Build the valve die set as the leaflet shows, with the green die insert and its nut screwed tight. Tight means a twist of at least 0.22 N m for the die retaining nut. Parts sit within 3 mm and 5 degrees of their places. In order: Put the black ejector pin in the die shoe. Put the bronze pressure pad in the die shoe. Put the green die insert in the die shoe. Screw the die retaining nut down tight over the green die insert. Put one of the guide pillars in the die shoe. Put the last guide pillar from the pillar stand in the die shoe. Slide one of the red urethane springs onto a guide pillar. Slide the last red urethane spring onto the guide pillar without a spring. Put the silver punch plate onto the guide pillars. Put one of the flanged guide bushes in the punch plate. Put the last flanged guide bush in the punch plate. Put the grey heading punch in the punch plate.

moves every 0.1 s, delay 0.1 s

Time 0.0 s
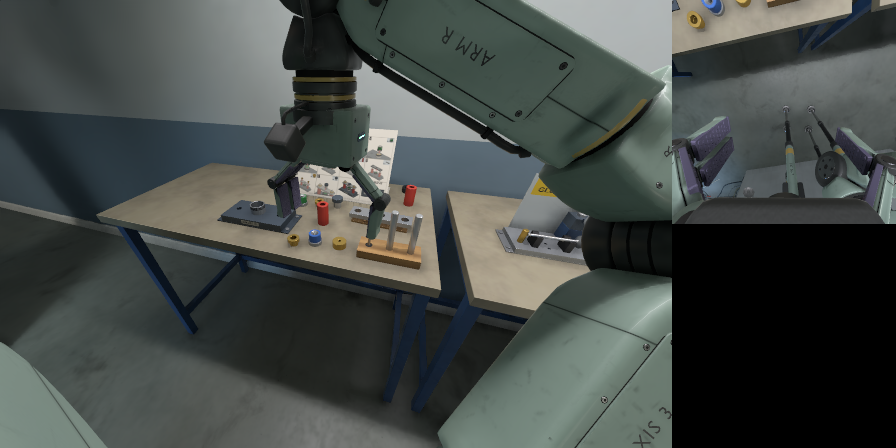C535 R492546314500600500588500453120e564529280 E528534

hold
E490506
E467521
E441537
E428545
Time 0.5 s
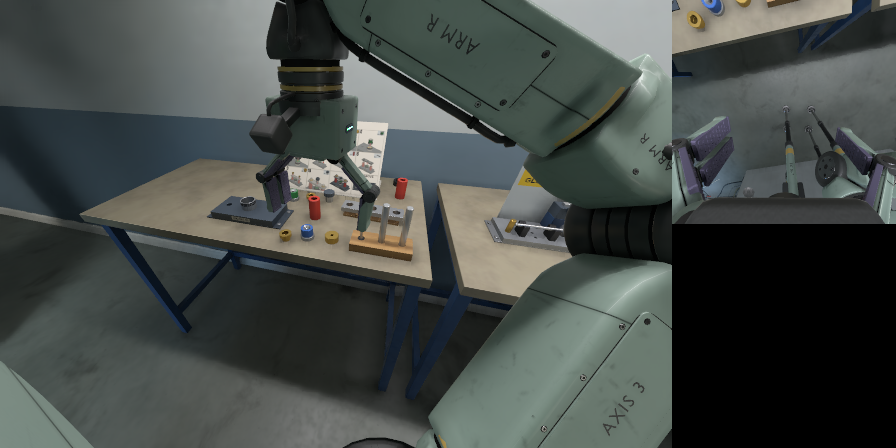C537 R486545314500600500591500459120e560528285 E524537

E439538
hold
hold
hold
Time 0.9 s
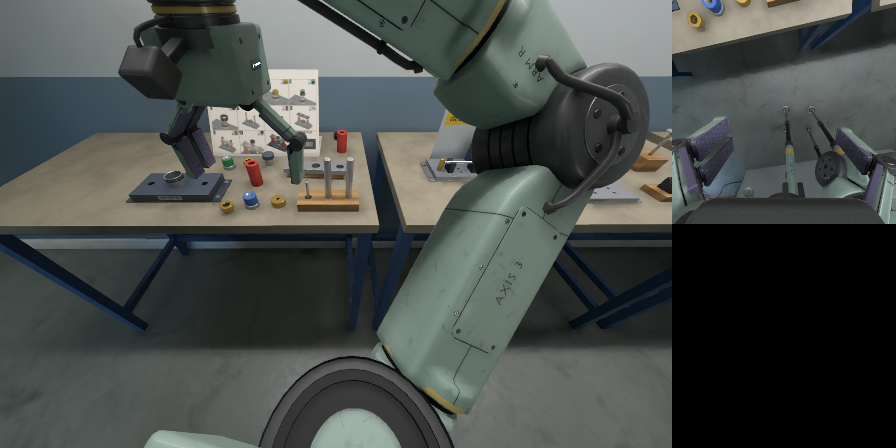C546 R466541311500600500598500482120e544524300 E510545

hold
hold
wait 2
R500498500
R500492500e500492500
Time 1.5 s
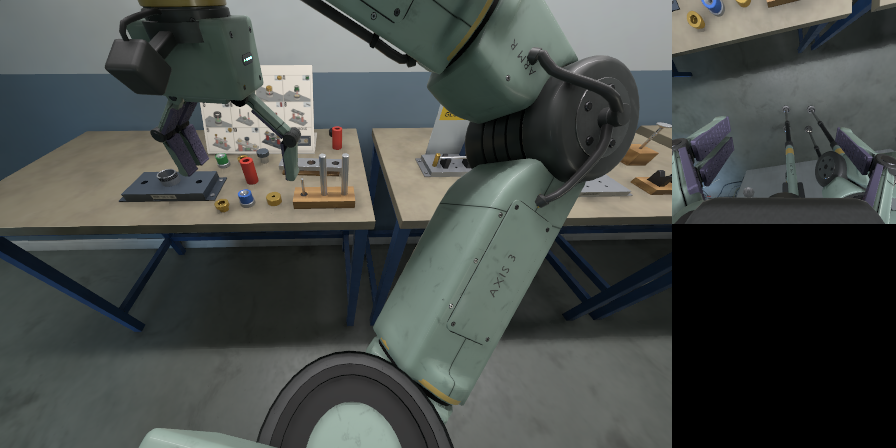C546 R465541310500600500599500483120e543524301 E510546

R500485500e500484500
R500483500e501482500
R500489500e501488500
hold
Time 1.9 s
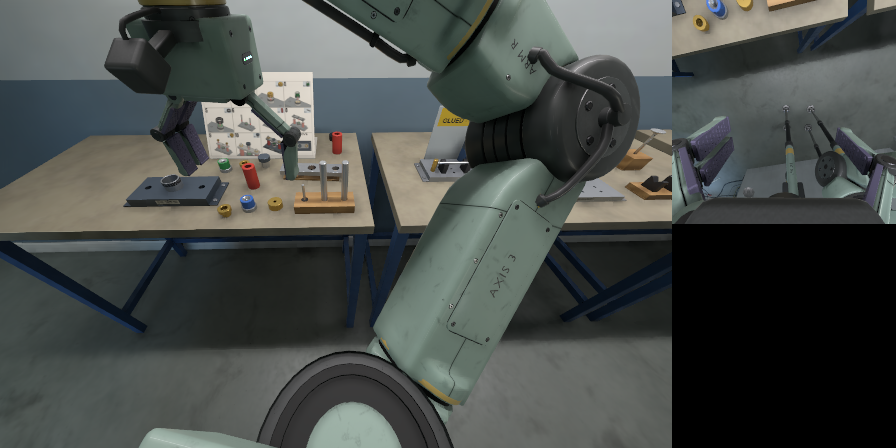C546 R465541310500600500599500483120e543525301 E510546

hold
hold
hold
hold
B505499506
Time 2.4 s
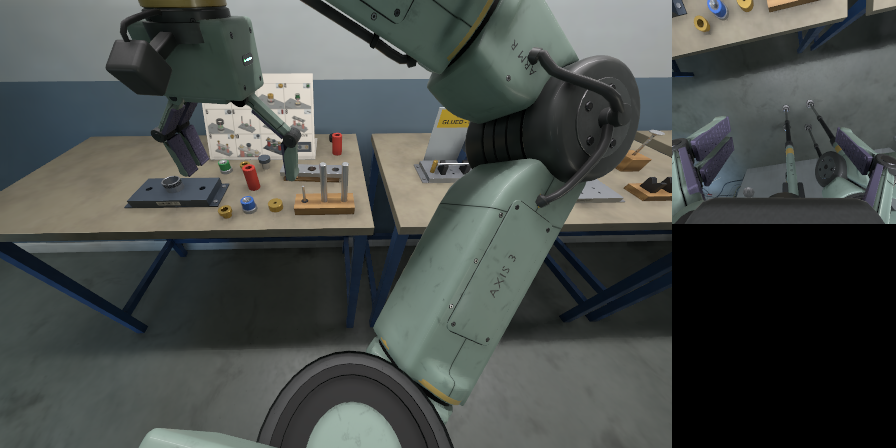C546 R465541310500600500599500483120e543524301 E510546

B515499519
B527498534
B537497548
B545497558
